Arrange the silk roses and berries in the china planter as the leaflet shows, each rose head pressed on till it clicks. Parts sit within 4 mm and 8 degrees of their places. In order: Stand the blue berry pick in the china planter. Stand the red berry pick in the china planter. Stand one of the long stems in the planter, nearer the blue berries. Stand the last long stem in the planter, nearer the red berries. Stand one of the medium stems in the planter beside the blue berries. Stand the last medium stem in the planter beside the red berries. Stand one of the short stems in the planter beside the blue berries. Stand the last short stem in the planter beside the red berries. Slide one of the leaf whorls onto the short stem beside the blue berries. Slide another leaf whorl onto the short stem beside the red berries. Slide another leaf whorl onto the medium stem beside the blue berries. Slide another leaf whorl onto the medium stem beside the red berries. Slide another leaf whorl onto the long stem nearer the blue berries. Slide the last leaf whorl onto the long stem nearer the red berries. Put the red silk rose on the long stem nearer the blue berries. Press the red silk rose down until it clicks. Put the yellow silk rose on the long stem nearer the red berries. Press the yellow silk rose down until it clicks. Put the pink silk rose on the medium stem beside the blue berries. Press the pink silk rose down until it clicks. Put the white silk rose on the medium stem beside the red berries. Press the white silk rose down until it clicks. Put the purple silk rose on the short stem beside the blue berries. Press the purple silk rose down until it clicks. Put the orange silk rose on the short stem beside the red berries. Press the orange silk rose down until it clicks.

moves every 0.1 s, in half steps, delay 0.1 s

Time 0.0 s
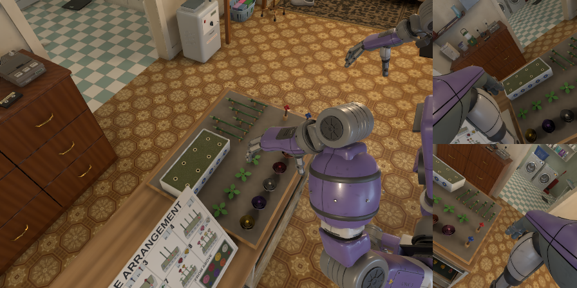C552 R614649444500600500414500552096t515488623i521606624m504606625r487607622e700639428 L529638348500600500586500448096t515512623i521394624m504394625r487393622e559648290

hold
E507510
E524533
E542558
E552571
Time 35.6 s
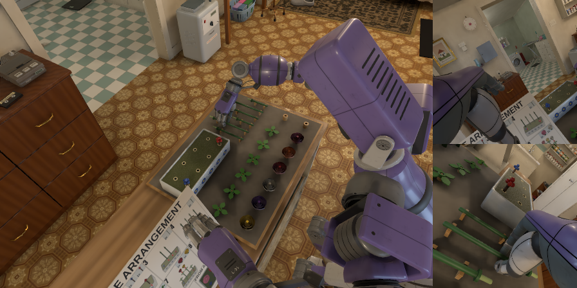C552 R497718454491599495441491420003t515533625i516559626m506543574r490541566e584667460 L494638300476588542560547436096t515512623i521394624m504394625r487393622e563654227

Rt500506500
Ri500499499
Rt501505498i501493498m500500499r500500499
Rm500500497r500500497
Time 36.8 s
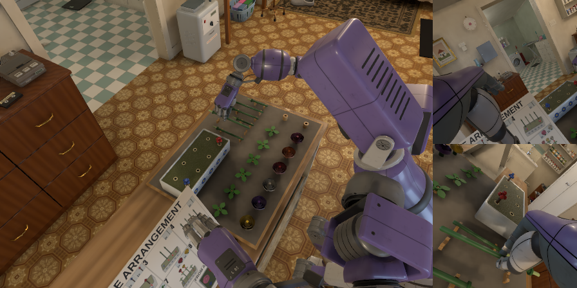C552 R497707452488599497441490420000t514537625i516554626m506543569r490541561e587663462 L494638300476588542560547436096t515512623i521394624m504394625r487393622e563654227

R512440440520500532500
R512438437520500532500
R513440435520500532500
R511442436518500532500
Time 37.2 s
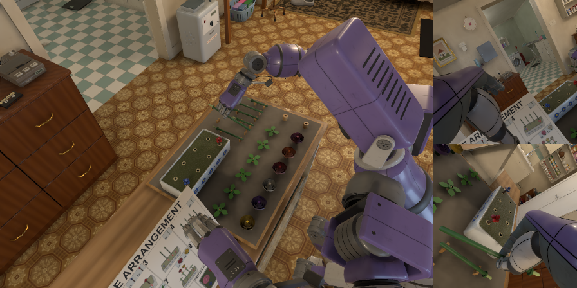C552 R499691439464592514443490418000t514537625i516554626m506543569r490541561e600657467 L494638300476588542560547436096t515512623i521394624m504394625r487393622e563653226

R511444436518500532500
R509444437519500531500
R505446438520500532500
R496452436520500532500t502507498i501494498m500501499r500501499e487490499
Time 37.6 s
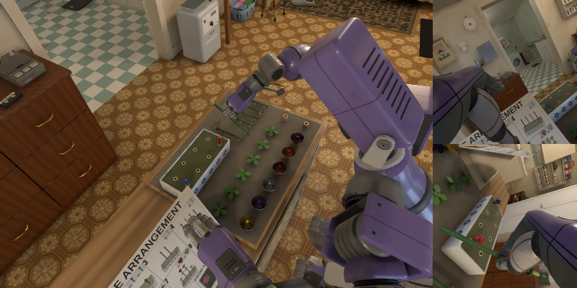C552 R500678426444579527445489417000t514537625i516554626m506543569r490541561e603655467 L494638300476588542560547436096t515512623i521394624m504394625r487393622e563653227

R483462438520500532500
R469470443520500532500
R460478450520500532500
R454488456520500532500
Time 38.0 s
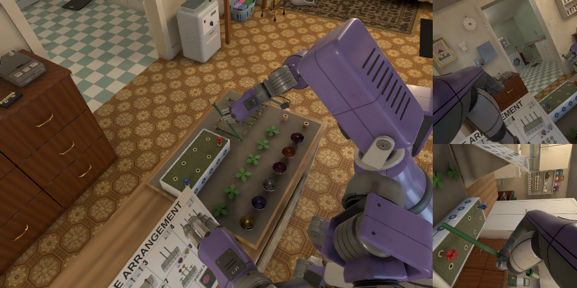C552 R496670415430561536447489416000t515537625i516554626m506544568r490542561e597655466 L494638300476588542560547436096t515512623i521394624m504394625r487393622e563654227

R447496459522502534500
R439500460522502534500
R431504458522502534500
R428506460522500534500e437548456
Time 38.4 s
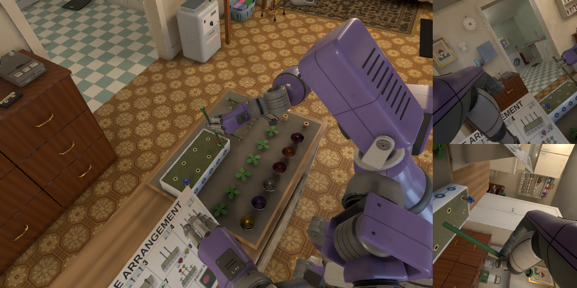C552 R485668406419538544449490415000t515537625i516554626m506544568r490542561e584663461 L494638300476588542560547436096t515512623i521394624m504394625r487393622e563654227

R426508462522500534500e441546451
R426512464520500532500
R433528474519502526500
R442546484515502521500
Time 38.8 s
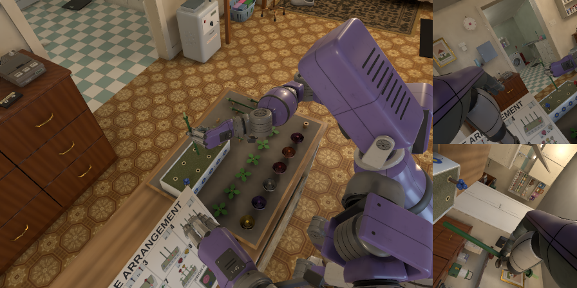C552 R467669397413508549451490413000t515537625i516554626m506544568r490542561e569677449 L494638300476588542560547436096t515512623i521394624m504394625r487393622e563653227

R459554495509500513500
R478550503
R490532507
hold
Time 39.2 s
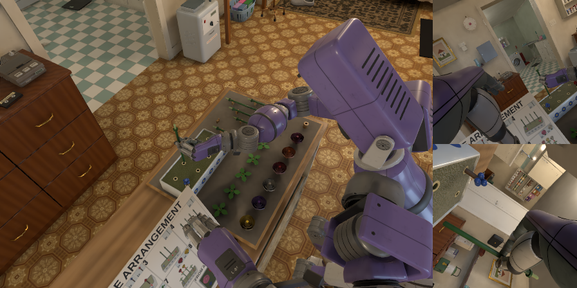C552 R460678396413498549451492413000t515537625i516554626m506544568r490542561e569685444 L494638300476588542560547436096t515512623i521394624m504394625r487393622e563654227

hold
R500500500
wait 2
R500502500504500499500
R498506501507500500500
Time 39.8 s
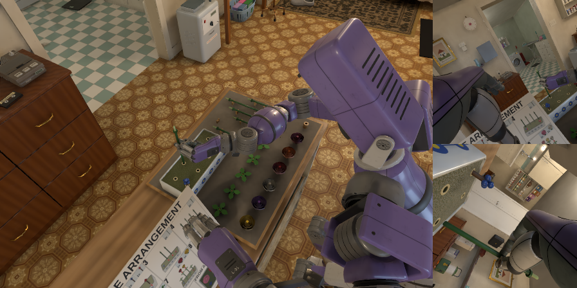C552 R459679397413498549451492413000t515537625i516554626m506544568r490542561e569685443 L494638300476588542560547436096t515512623i521394624m504394625r487393622e563654227

R498508501506500501500
R500508500
R500510500
R500510500
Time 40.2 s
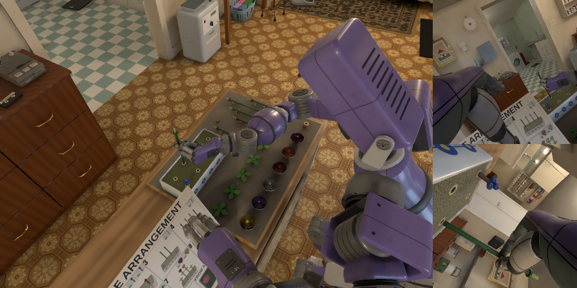C552 R459681397413496549451495413000t515537625i516554626m506544568r490542561e569686443 L494638300476588542560547436096t515512623i521394624m504394625r487393622e563654227

R500508500
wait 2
Rt500507498
R500502500
R500510500
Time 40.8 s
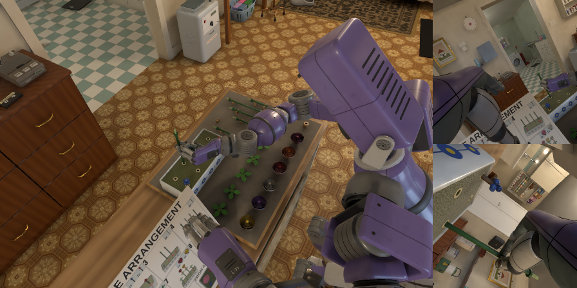C552 R459682397413496549451495413000t515537625i516554626m506544568r490542561e569687443 L494638300476588542560547436096t515512623i521394624m504394625r487393622e563654227

R500520500
R500530500
R500536500
R500534500e507516493
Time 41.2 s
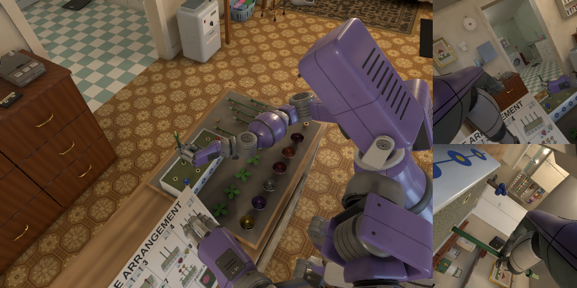C552 R459687397413497549451495413000t515537625i516554626m506544568r490542561e571691441 L494638300476588542560547436096t515512623i521394624m504394625r487393622e563654227

R502530499
R500516500
R500506500
hold
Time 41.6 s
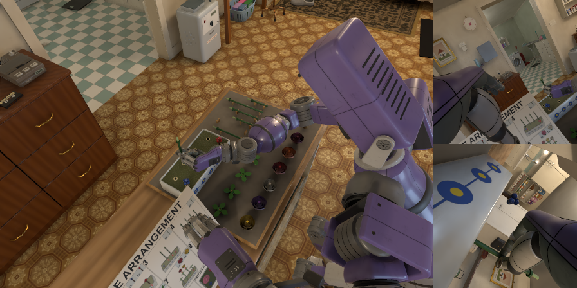C552 R459692397413496549451495413000t515537625i516554626m506544568r490542561e572693440 L494638300476588542560547436096t515512623i521394624m504394625r487393622e563653227

hold
Rt500503499i500497499
R502500499t501500500i500499500
Rt500499500i500501500
R503498498t500498500i500501500
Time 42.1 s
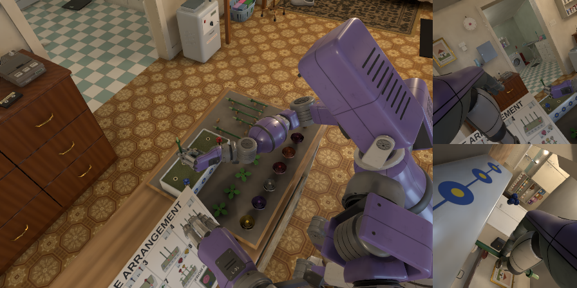C552 R460692396413496549451495413000t515536625i516555627m506544568r490542561e572693440 L494638300476588542560547436096t515512623i521394624m504394625r487393622e563653227

R519492492t500498500i500502500
R538486485499500498500t500497500i500503500
R557484494496502491500t500493499i499509499m500500502r500499502
R569484510493504483500t500490499i499512499r500499504
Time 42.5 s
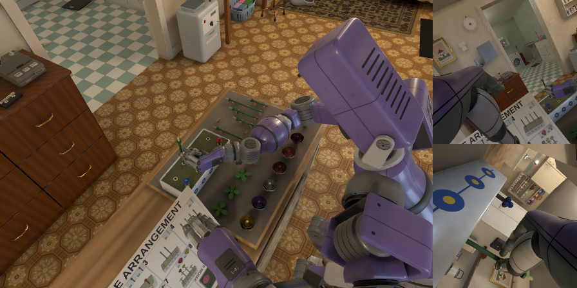C552 R464690395413497549451495413002t515534625i516557626m506544568r490542561e573693442 L494638300476588542560547436096t515512623i521394624m504394625r487393622e563653227

R574488531489504474500t500493499i499510499m500500502r500499504
R575492547485504469500m500500502r500499503
R574496556483506466500i500501500m500500502e551438562
R575496557483506466500m500500502r500500501
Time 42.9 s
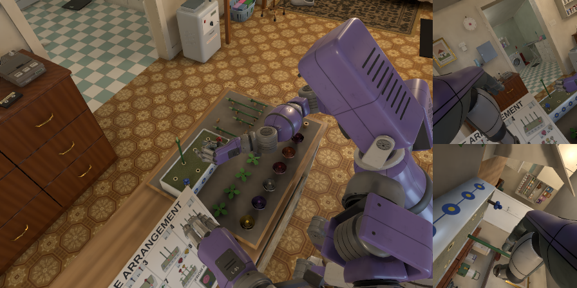C552 R481688402416519551448497415015t515525624i515568625m506544571r490540565e584682455 L494638300476588542560547436096t515512623i521394624m504394625r487393622e563654227

R573496558485506464500m500500502r500500501
R573496561485506464500
R570498563482506464500m500500502
R563500568482506464500
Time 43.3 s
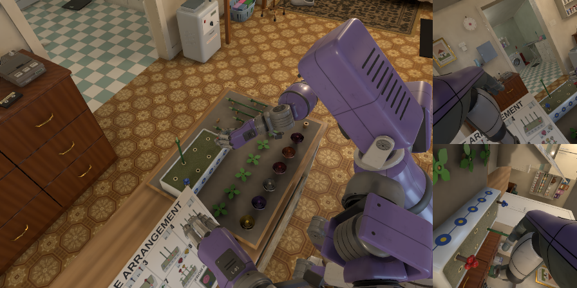C552 R497689414426544550444501417016t515525624i515568625m506544573r490540566e598669464 L494638300476588542560547436096t515512623i521394624m504394625r487393622e563654227

R553502578483506463500
R542504583485506464500
R531506581483506466500
R522508580483508466500
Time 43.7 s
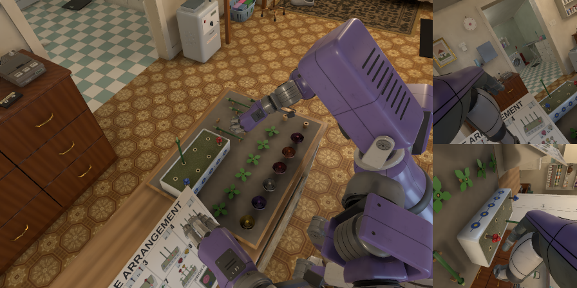C552 R507690427440565547442505419016t515525624i515568625m506544574r490540566e609660468 L494638300476588542560547436096t515512623i521394624m504394625r487393622e563654227

R515510580483508466500
R510514584483506466500e501480502
R505514587483506466500
R503516594483506463500
